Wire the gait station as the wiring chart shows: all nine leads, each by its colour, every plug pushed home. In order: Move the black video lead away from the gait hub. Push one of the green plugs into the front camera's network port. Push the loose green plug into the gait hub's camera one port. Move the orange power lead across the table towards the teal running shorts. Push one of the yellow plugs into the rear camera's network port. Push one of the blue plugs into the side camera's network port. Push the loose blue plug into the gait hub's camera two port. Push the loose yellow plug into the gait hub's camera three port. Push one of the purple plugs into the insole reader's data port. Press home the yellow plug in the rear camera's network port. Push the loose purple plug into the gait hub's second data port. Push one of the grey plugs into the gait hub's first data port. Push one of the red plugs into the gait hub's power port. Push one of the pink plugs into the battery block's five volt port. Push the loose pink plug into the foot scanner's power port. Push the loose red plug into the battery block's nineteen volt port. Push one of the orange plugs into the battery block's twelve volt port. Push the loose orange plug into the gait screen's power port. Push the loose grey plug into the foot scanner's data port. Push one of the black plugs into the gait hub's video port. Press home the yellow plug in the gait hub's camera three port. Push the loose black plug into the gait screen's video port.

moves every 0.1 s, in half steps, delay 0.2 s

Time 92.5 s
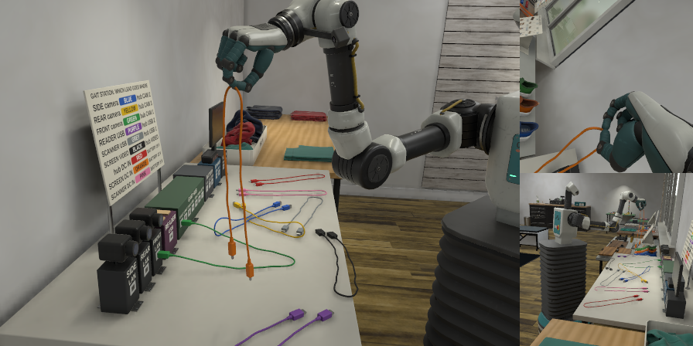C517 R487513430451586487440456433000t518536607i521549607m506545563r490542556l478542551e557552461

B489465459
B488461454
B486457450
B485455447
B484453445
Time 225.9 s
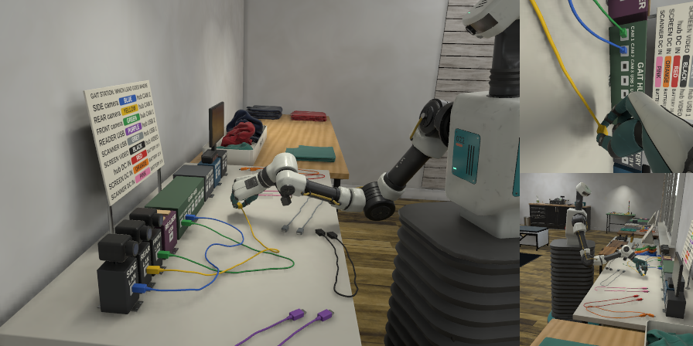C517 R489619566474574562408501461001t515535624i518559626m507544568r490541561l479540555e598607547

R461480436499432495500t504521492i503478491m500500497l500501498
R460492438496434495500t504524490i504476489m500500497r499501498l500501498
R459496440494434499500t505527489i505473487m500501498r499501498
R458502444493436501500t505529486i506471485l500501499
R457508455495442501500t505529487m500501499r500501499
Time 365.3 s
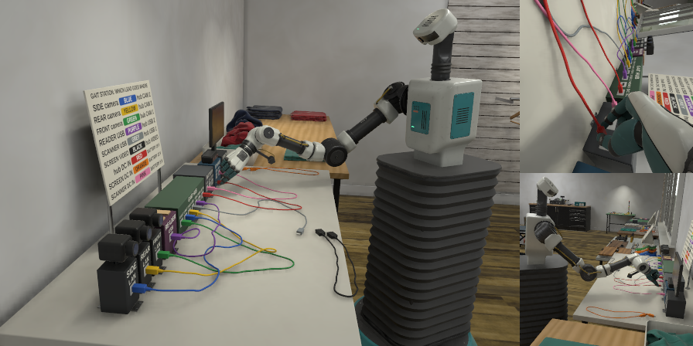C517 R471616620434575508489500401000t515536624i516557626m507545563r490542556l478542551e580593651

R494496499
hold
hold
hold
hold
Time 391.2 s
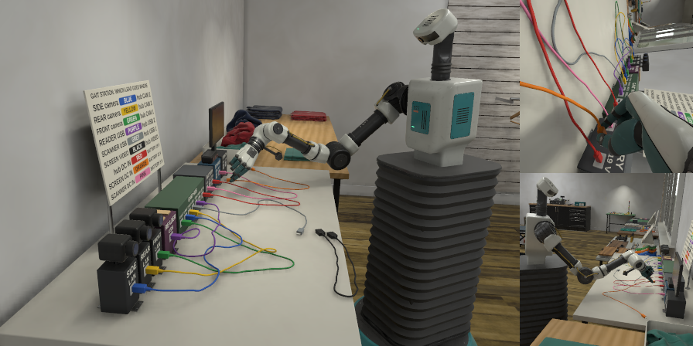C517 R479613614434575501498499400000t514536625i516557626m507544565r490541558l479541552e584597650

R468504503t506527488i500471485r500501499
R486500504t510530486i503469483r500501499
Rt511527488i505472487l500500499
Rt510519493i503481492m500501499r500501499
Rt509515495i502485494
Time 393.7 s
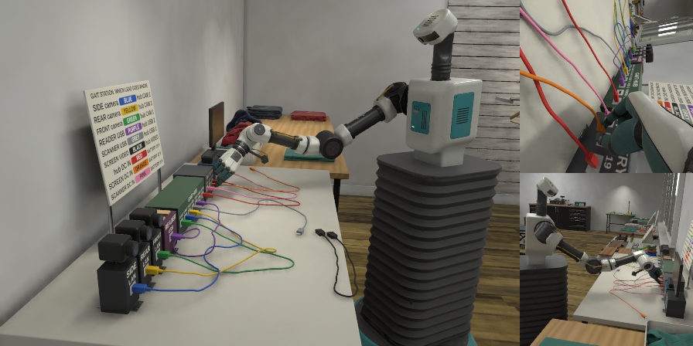C517 R466616611435576502497500400001t517536625i516557626m507546562r490543556l478542550e574584643

Rt501526488i505472487
Rt501529487i506469485
R499496502t503538479i509460476m500499501
R500494504t503540477i509458473
R499494506i509458473
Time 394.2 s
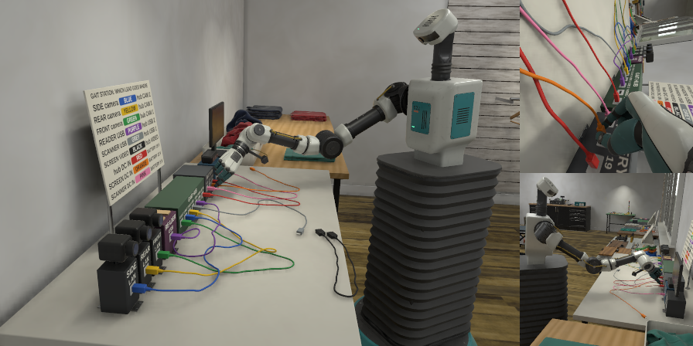C517 R466616611435576502497500400000t517537624i516557626m507546562r490543556l478542550e574583643

hold
hold
R499496502i510456472
hold
R498496503501498503500
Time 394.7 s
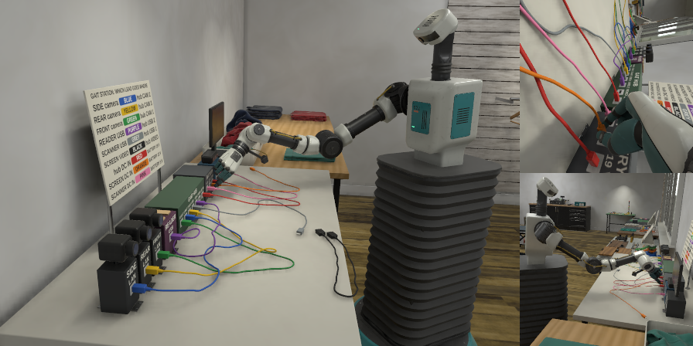C517 R466616611436576501498500400000t517539624i516558627m507545563r490543556l478542550e573583644

R499496506
hold
R497496505
R490496506500498500500
R485496505
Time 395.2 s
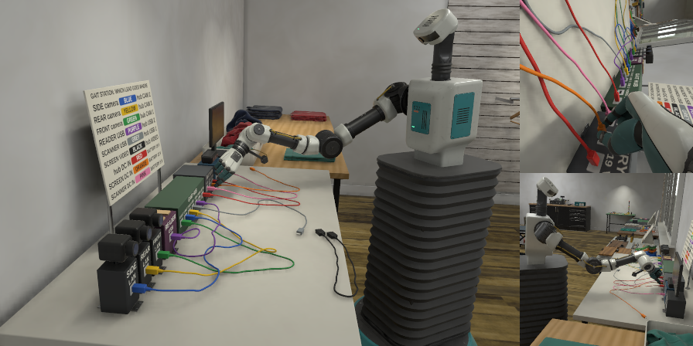C517 R466616612435576501499500400000t516539623i516559627m507545563r490543556l478542550e573583644

R482494508501498503500t504537479i510455471
R482496508501498503500
R481496510501498503500t502535480
R483498509501496503500t504536479i510454472
R485496510501494503500
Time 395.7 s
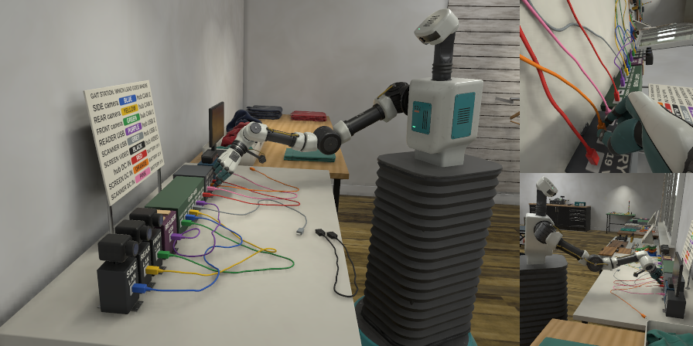C517 R464616612436576498502499400000t518541623i516561627m507545563r490543556l478542550e570578644

R484496512501494503500
hold
R488498505501500503500
hold
hold
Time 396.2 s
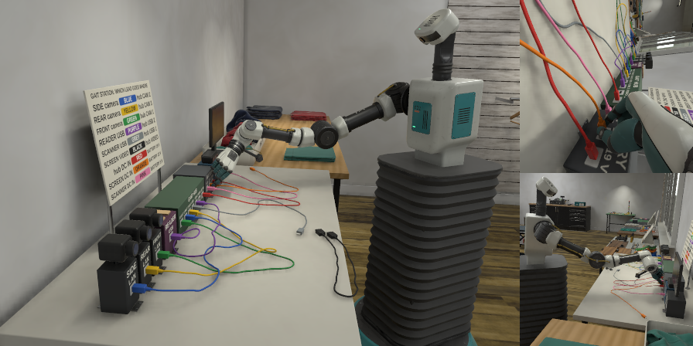C517 R463616613436577495508499400000t520545622i515564627m507545563r490543556l478542550e568574645

R500496504
R511494504
R512494502
hold
hold
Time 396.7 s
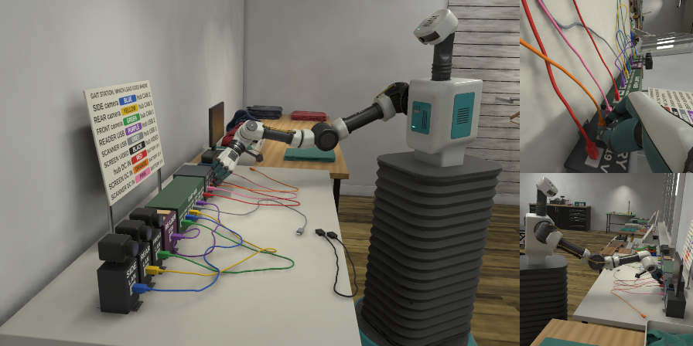C517 R463616613435576495508499400000t519545622i515564627m507545563r490543556l478542550e569577646

hold
R506494501
Rt503525486i508460481
R504494500t501509496i502485496
Rt500499500i500501500
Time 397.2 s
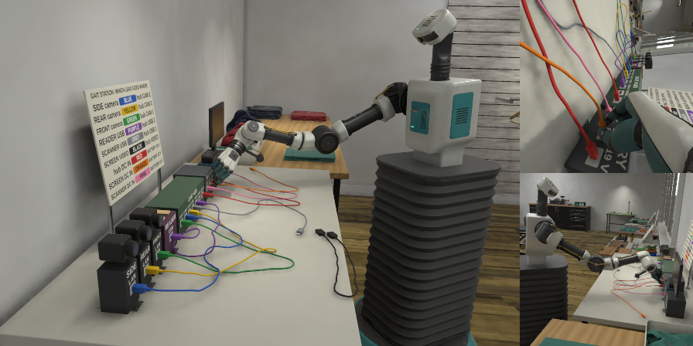C517 R464616613435576495507499400000t518545622i515564627m507545563r490543556l478542550e570579646

R504494500t500498500i500504500
R504492500t500496500i499505500
R505490499t499489501i500503498m500500502r500498504l500499503
R508488498t498489501i500500498m500499507
R523474497500504500500t498491502i501497499m500499505r500498507l501498506
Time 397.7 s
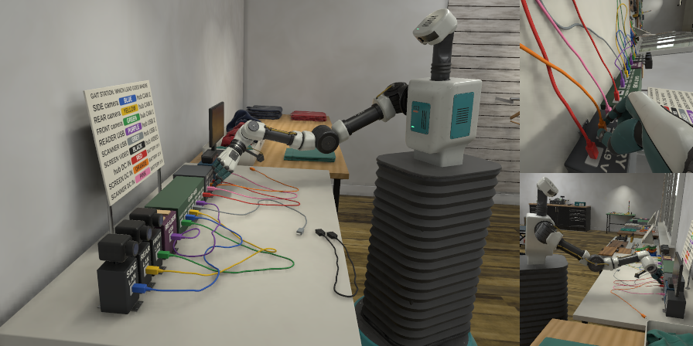C517 R464615613435576495507500400001t518541622i514568627m507545563r490543556l478542550e570579646

R539458499500510500500r500499505l501499503
R553452521501518498500i500497500m500499504
R558458547499524497500r500500502l500500502
R552476583499532497500r500500502
R542494609501540498500m499500502r500500502
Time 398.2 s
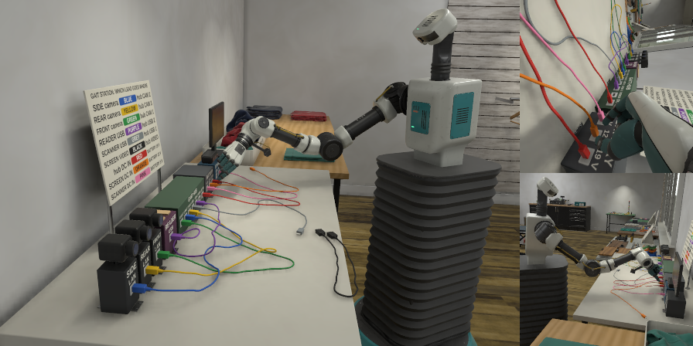C517 R472607616435576501498500400010t516530625i515566626m507543570r490540563l479540556e579591651

R533502620502544501500i500499500r500500502l500500502
R531504619503544502500m500501502
R531506619503544502500
R532506622502544501500l501500501
R530504621501542503500
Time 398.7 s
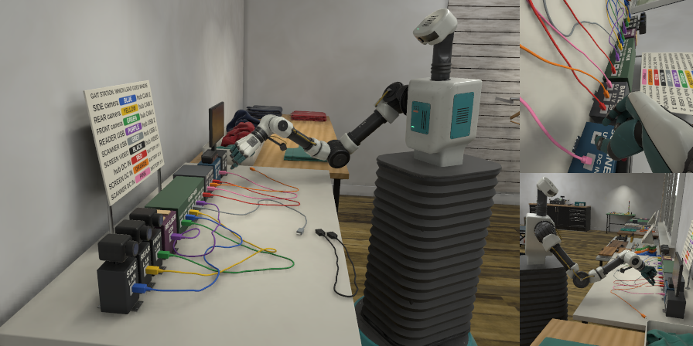C517 R482607646440576525462500408009t516530625i515565626m506543573r490540566l478539559e591600673

R530504621502542504500
R529506618503542502500
R529506618503542502500
R529506618502540501500
R528510608502536501500
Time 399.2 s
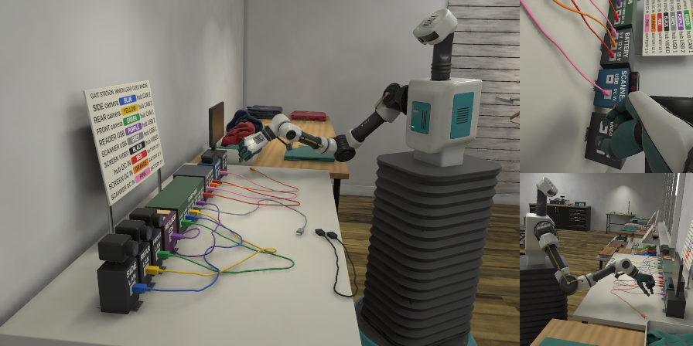C517 R489609676451575544433500426009t516530625i515565626m507543574r490540566l479539560e600597693

R524520587502530501500
R520530562500524500500
R515534534500516500500
R508534509
R506522497500504500500
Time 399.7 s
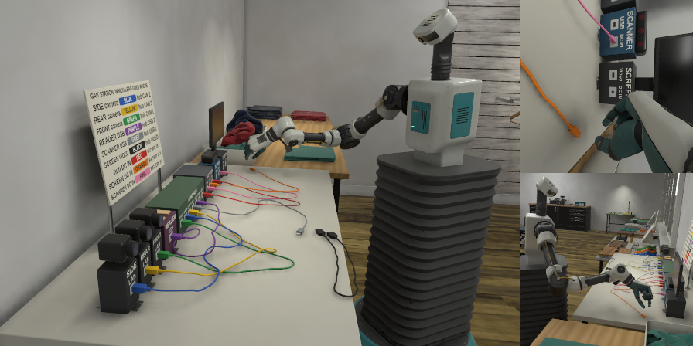C517 R496614702466574557414500449009t516530625i515565626m507543574r490540566l479539560e608588710

hold
hold
hold
hold
hold
